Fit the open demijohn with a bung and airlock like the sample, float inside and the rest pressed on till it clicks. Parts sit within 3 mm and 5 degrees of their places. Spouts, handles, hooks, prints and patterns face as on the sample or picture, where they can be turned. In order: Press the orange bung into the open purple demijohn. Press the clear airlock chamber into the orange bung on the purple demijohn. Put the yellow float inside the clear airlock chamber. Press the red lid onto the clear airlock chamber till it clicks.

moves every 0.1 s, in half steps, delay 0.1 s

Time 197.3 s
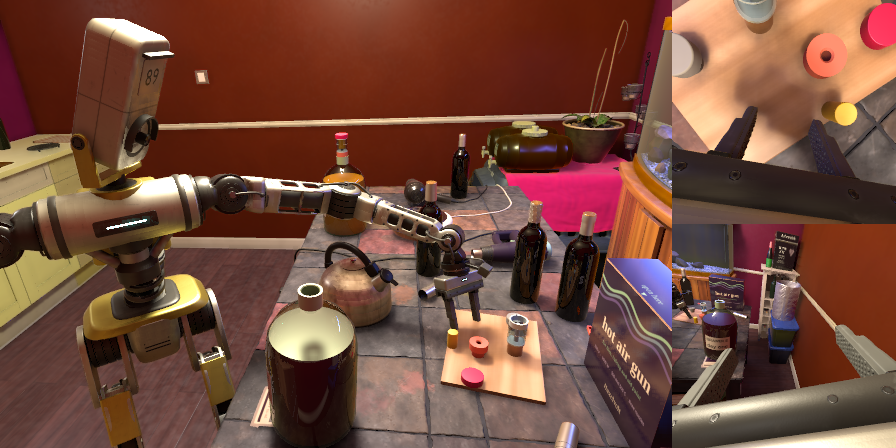C523 R337551383595513470478460411110e278615405 L570664474515594469409500458059e497595519

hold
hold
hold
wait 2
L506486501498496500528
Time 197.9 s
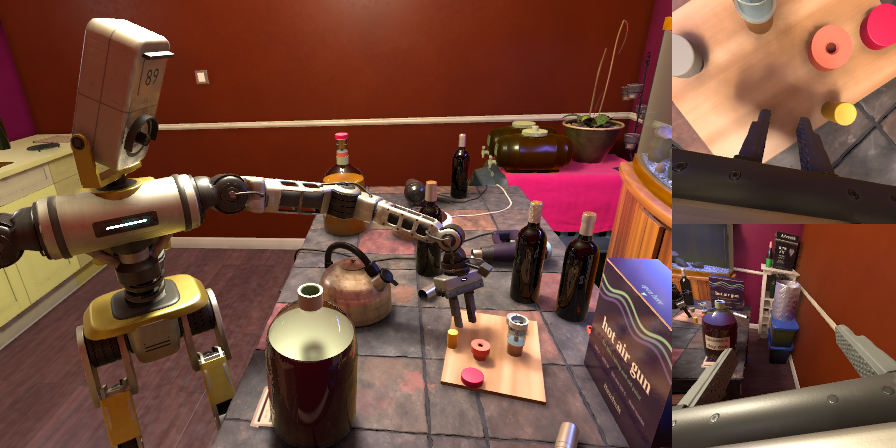C523 R337551383595513470478460411110e278615405 L570664474515594469409500458031e497595519

L512470498498494500500
L522452485498486498500
L528446470495480497500
L523462448495472497500
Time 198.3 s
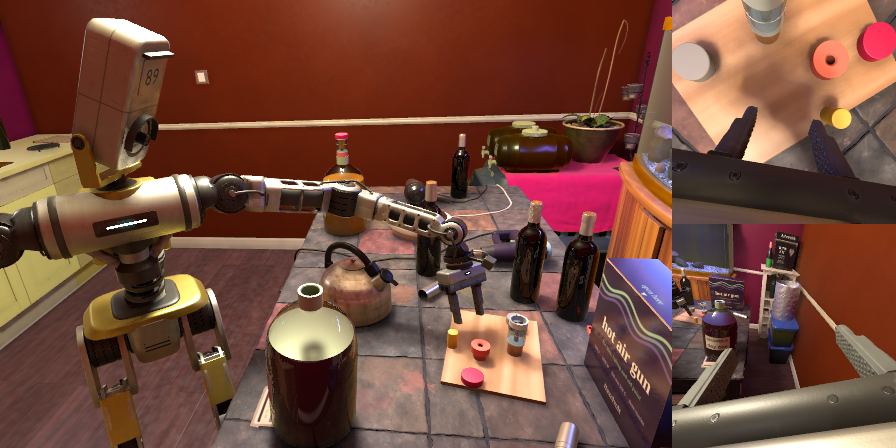C523 R337551383595513470478460411110e278615405 L572658473517594469412500453059e498594518

L511486430496468499500
L493506420498468498500
L480514428500472498500
L477512447500478498500
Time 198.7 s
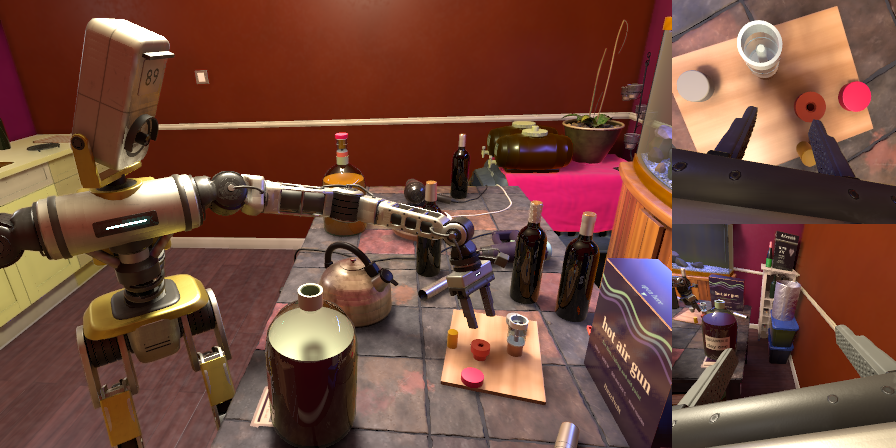C523 R337551383595513470478460411110e278615405 L575654459525592471424500435059e499596512

L481504466498484500500
L488502485
hold
hold
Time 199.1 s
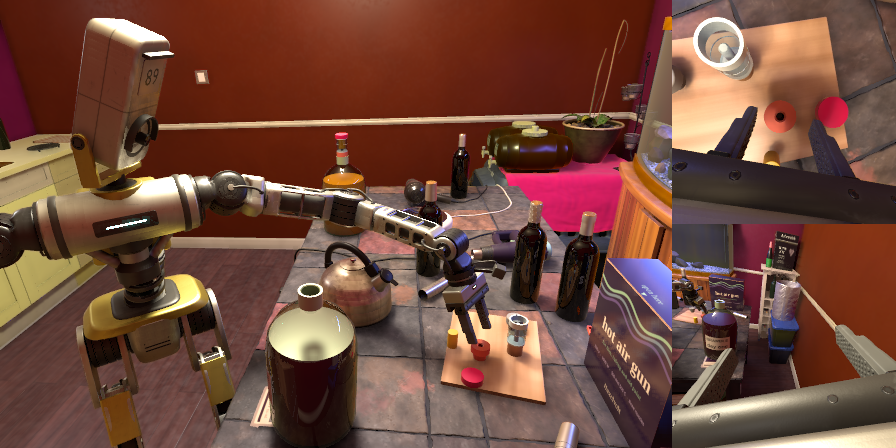C523 R337551383595513470478460411110e278615405 L571655451528592474432500427059e499598511

hold
L506510499
L510520499
L508528497
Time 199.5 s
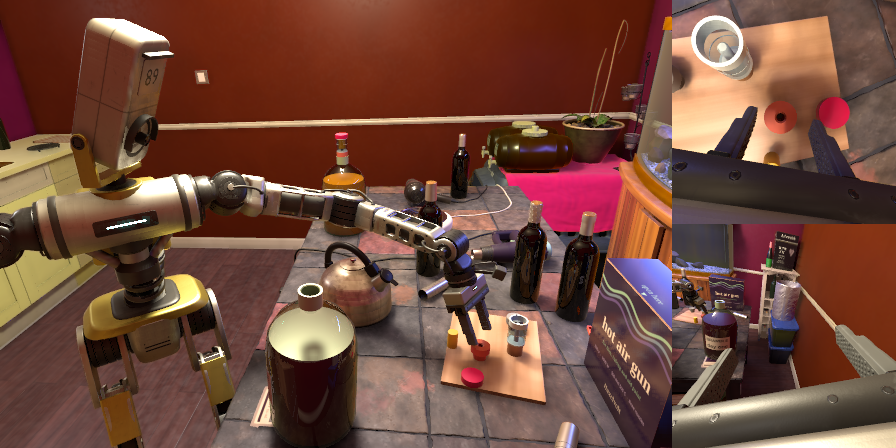C523 R337551383595513470478460411110e278615405 L571657451528592473432500427059e499598510

L504530497
L502528500
L500526502
hold
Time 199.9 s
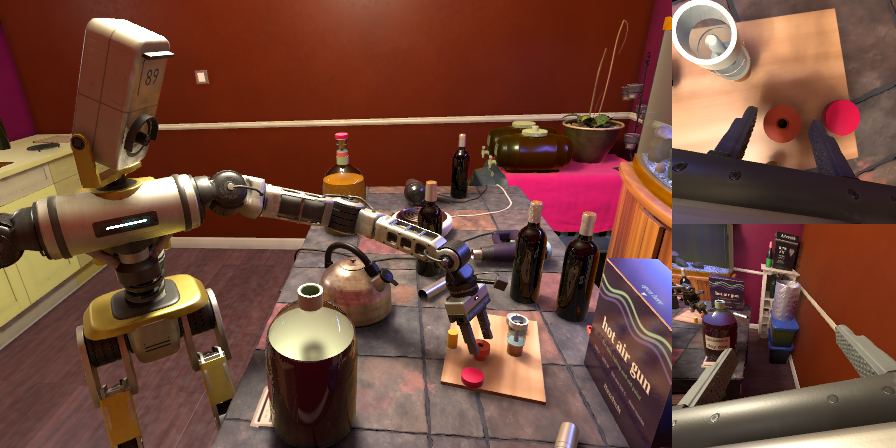C523 R337551383595513470478460411110e278615405 L572663451528592473432500427059e499602507

L500506500
hold
L500500500500500500472
hold
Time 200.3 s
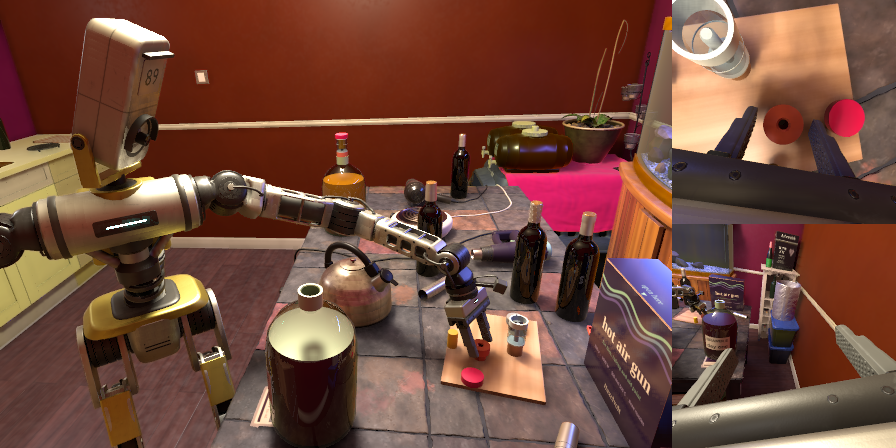C523 R337551383595513470478460411110e278615405 L572664451528592473432500427054e499602507

hold
hold
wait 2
L498484498
L493468495
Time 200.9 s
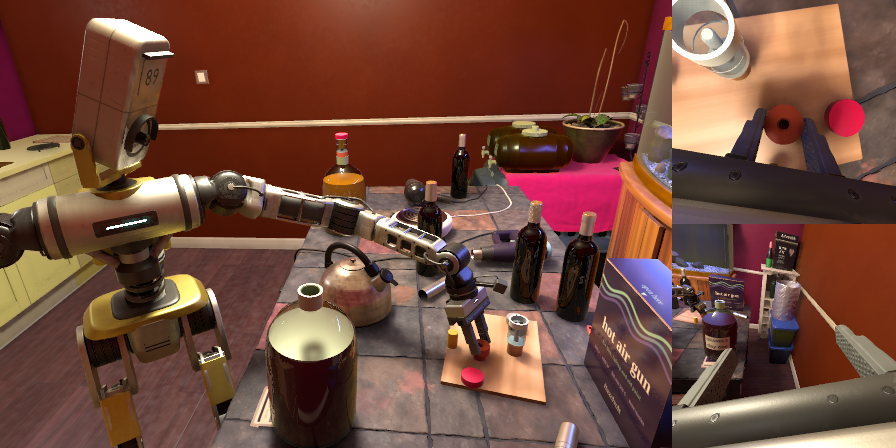C523 R337551383595513470478460411110e278615405 L572664451528592473432500427040e499602507

L477450483500506500500e500484518
L459440467500510500500
L446430457500514500500
L439426452500516500500
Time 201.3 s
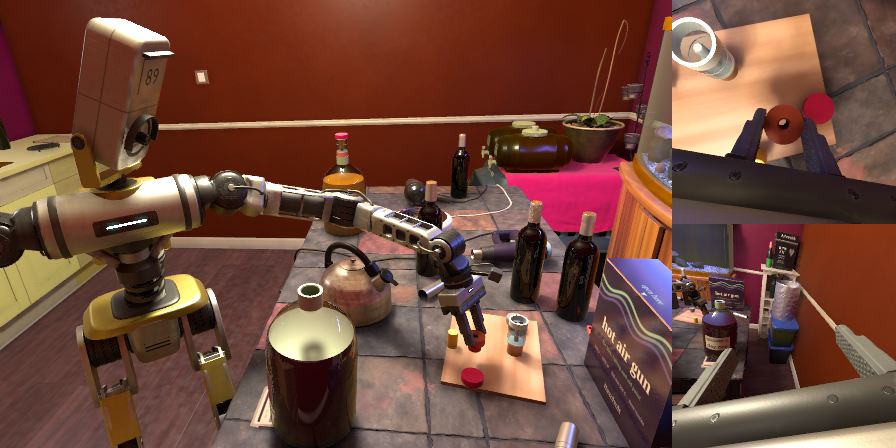C523 R337551383595513470478460411110e278615405 L564650445527592472427500431040e499597512

L437424452500516500500
L437424454500516502500
L436424456500518502500
L436424458500518500500
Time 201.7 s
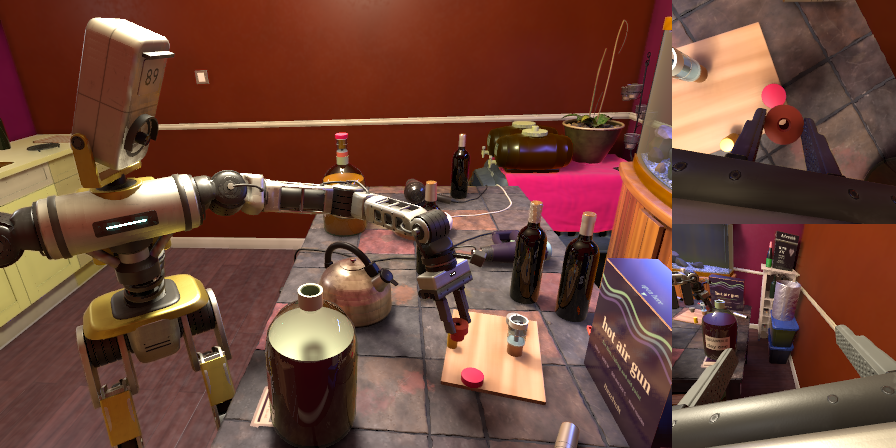C523 R337551383595513470478460411110e278615405 L551634435523592469420500441040e500593513

L434422463500518500500
L435420465500520502500
L433420467500522502500
L431420471500522502500
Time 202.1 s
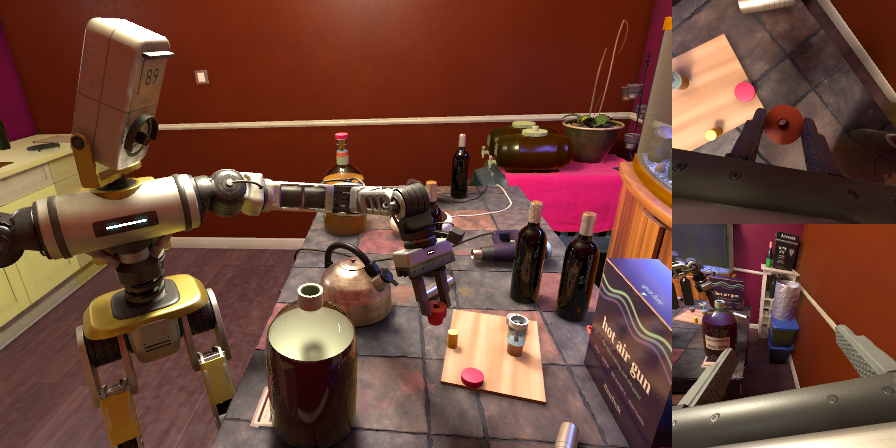C523 R337551383595513470478460411110e278615405 L537617427518592466412500453040e501591509

L430420477500522500500
L429420481500524500500
L424424488500524500500
L420428493500526502500e507474477
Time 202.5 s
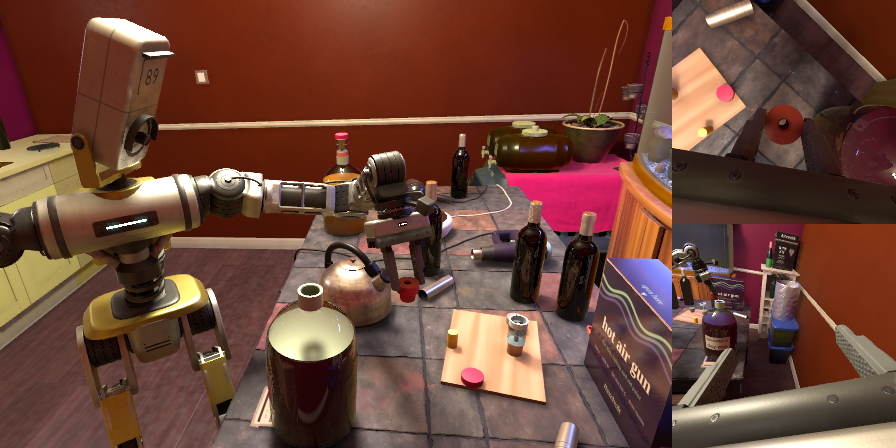C523 R337551383595513470478460411110e278615405 L523602424513592464406501467040e502590504

L415434495498526502500e507460489
L407444499498526502500e505462493
L400460495500522500500e504470487
L398474490500520500500e503476477
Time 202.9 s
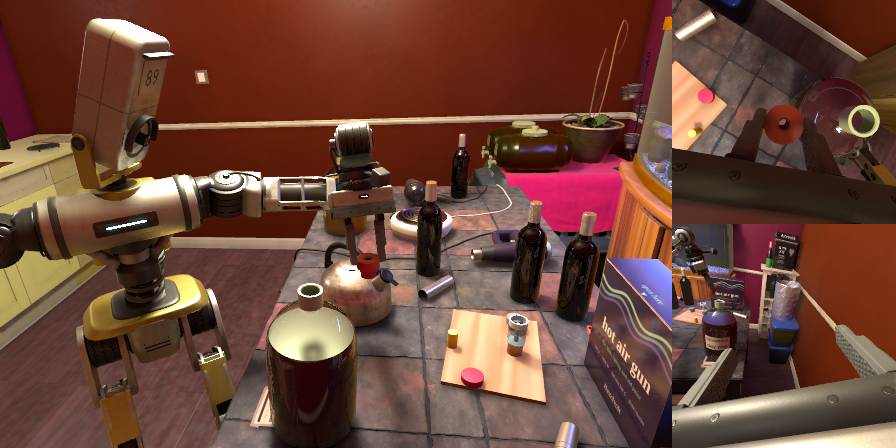C523 R337551383595513470478460411110e277615405 L504589423506592462401500484040e504584501

L401486481500516502500e505480475
L410494478498512502500e502482467
L433500481498508502500e502494469
L456502486e499492476
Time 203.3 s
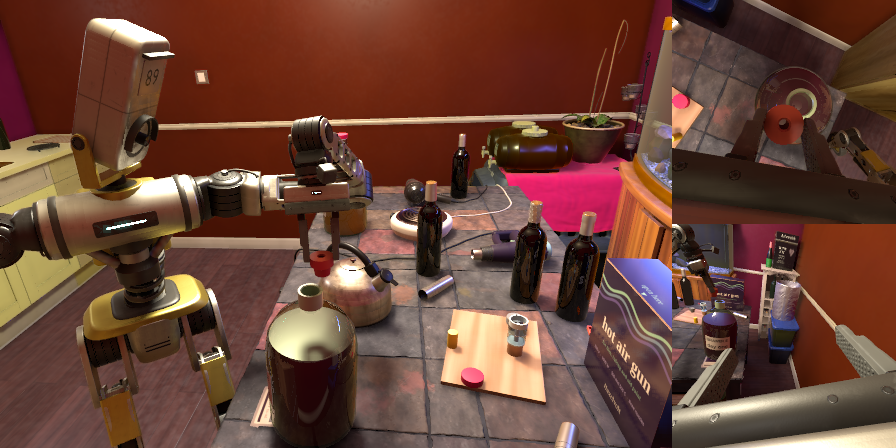C523 R337551383595513470478460411110e278615405 L484586419502592461400501495040e504579495

L479502493500502500500e501494490
L494500497500502500500
hold
hold
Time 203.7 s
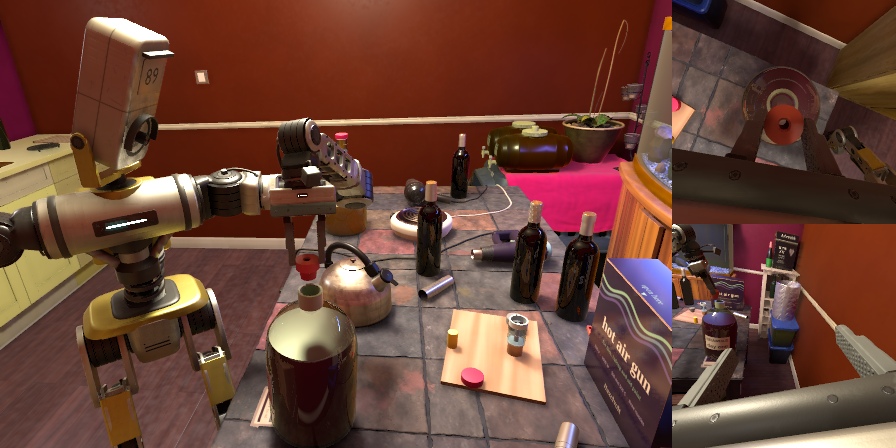C523 R337551383595513470478460411110e278615405 L480587418501592461400500497040e504578492

L503502490503500504500
L505506477503500506500
L504512473503500506500
L503516477503500506500
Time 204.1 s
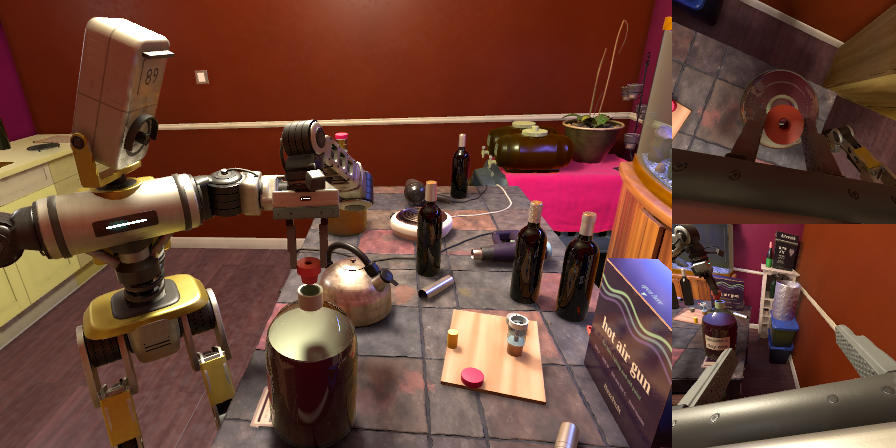C523 R337551383595513470478460411110e278615405 L481588415499593463400497497040e504579490

L502520488
L499524496
L498524500
L498524502
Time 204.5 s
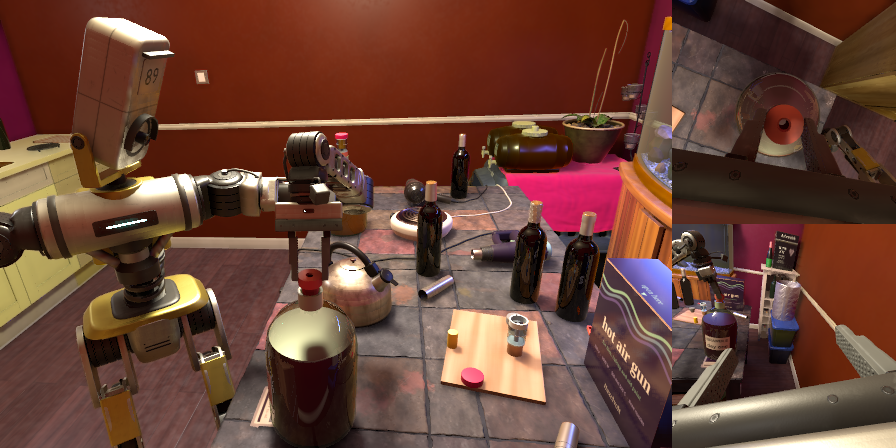C523 R337551383595513470478460411110e278615405 L481592413497593464400495497040e504581489

L500524502502500500500
L500520502504500501500
L500522502508500501500
L500528502
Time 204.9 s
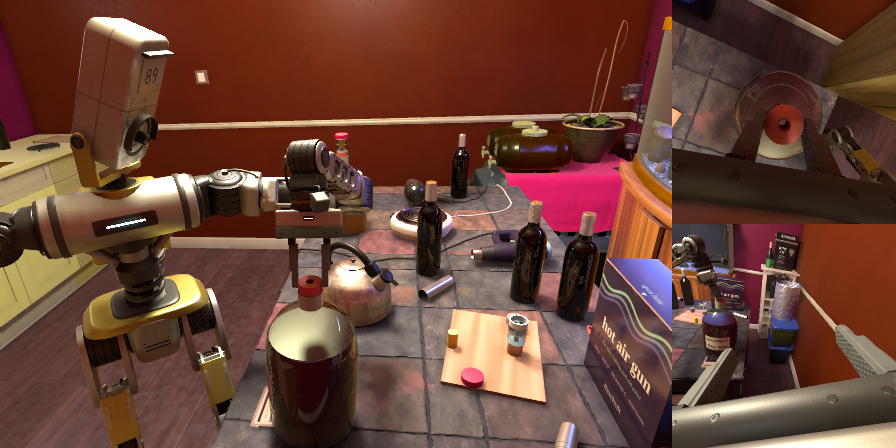C523 R336551383595513470478460411110e278615405 L481595413497593464400495497040e504582490

L500528502508500503500
hold
hold
L500520502506500501500
L500512502504500501500
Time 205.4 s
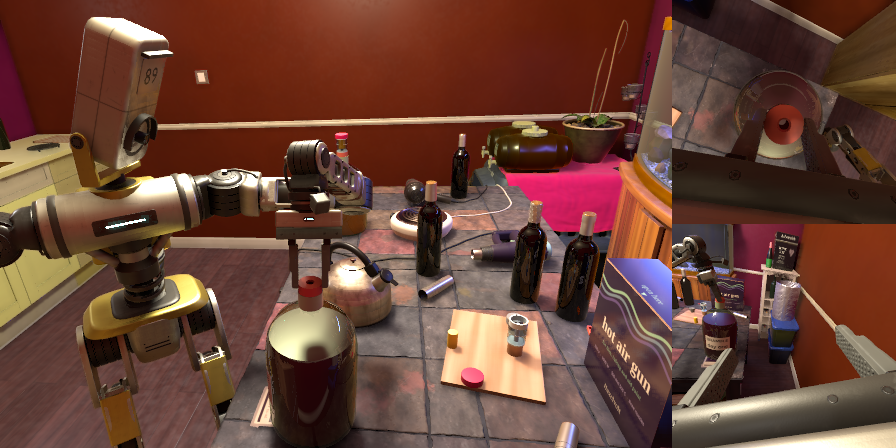C523 R336551384595513470477460411110e278615405 L481595413496593464400495497040e504582490

L500506500502500500500
L500500500500500500500
hold
L500500500
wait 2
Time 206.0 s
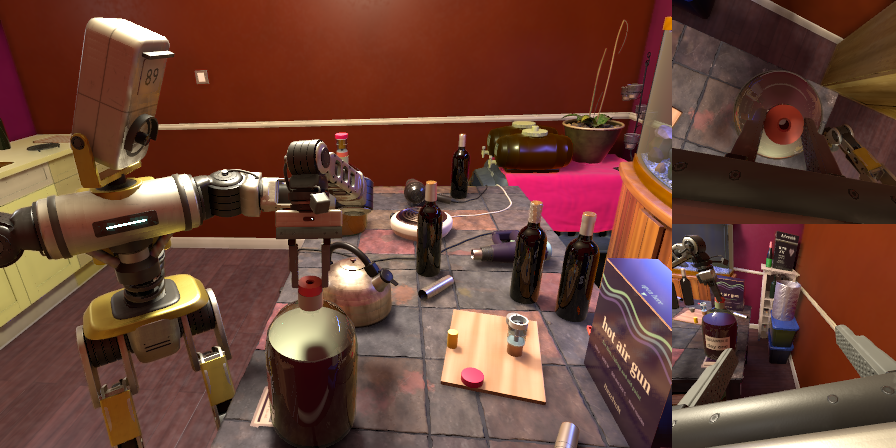C523 R337551383595513470478460411110e278615405 L481595413496593465400495497040e504582490

L500500500500500500514
hold
hold
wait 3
L500482500
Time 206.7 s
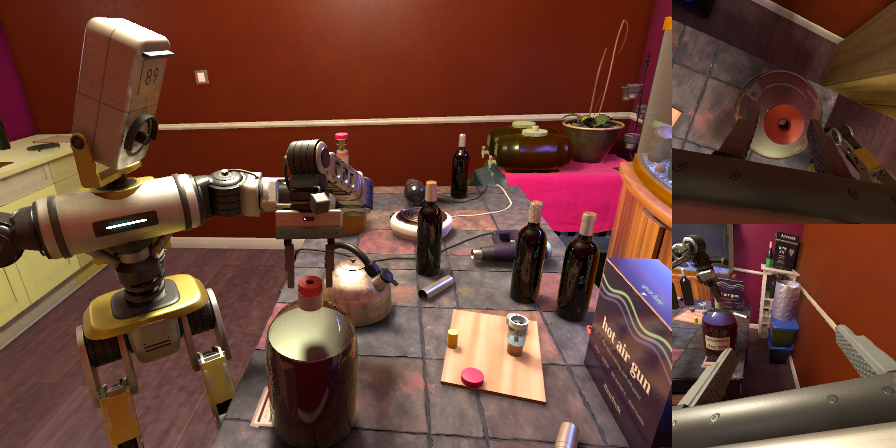C523 R337551383595513470478460411110e278615405 L481595413496593465400495497054e504582490

L506464499500498500503
L532456498498490500500
Re500502500 L562458496498480498500e501470506
L591470500498470498500e500472518
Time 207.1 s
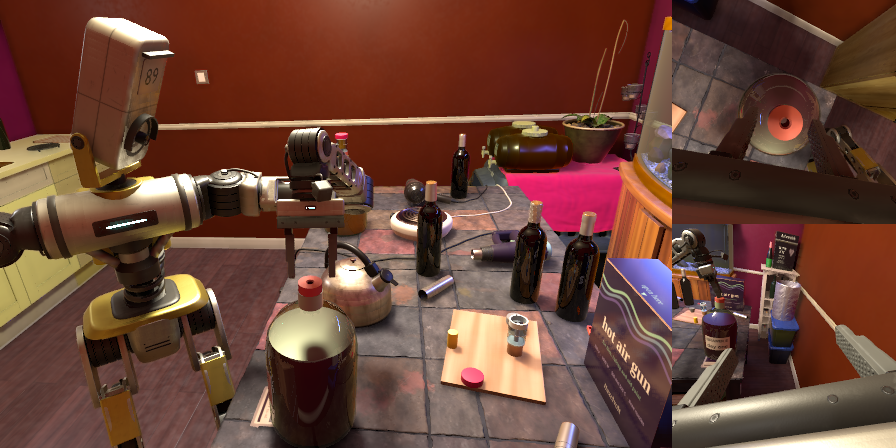C523 R337551383595513470478460411110e278615405 L485588412498593464400495492057e504578489

L607484504498464498500e501488520
L615508513497460496500e500500530
L614524519497462496500
L608538526495464497500
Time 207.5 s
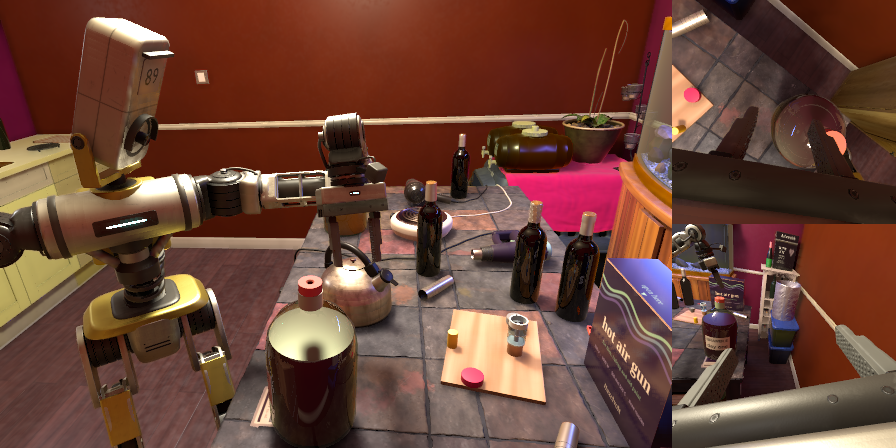C523 R337551383595513470478460411110e278615405 L505585413508593463405496470057e504576492

L605546528495464495500
L599552531497466494500
L595556533497468496500
L592562536497468496500
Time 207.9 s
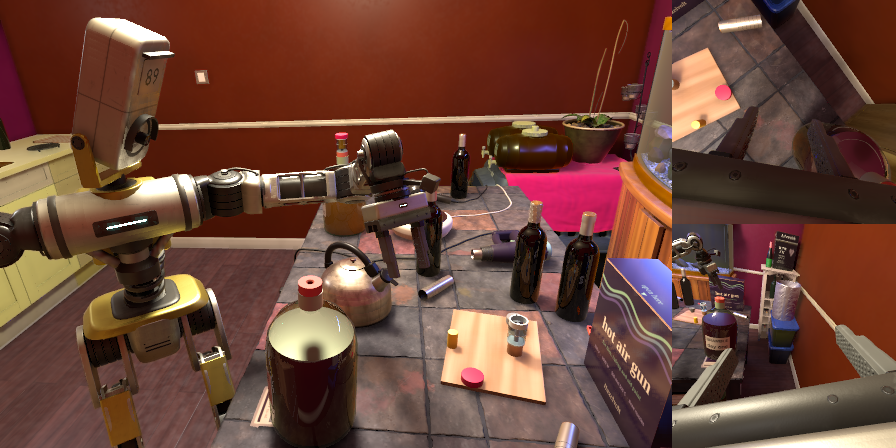C523 R337551383595513470478460411110e278615405 L530596420521591465417497444057e504579503

L590564540497470494500
L588564540497472494500
L587564543497470494500
L585566545497470494500
